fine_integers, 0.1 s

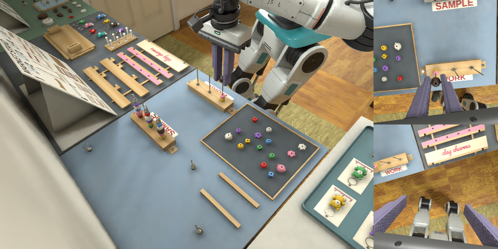R 366 68 262, 0 0 -100, 0 -100 0, 128. L 422 343 111, 0 0 -100, 44 -90 0, 23. Base. Camera 650 843 565, -13 -63 -77, -95 30 -8
36648,6847,26168,-31413,11,-24,12800,42214,34332,11075,-30557,-7173,50,2250,0,0,0

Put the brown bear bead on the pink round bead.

36652,6847,26167,-31414,12,-23,12800,42033,34288,10443,-30619,-7195,-52,1761,-3,-1,0
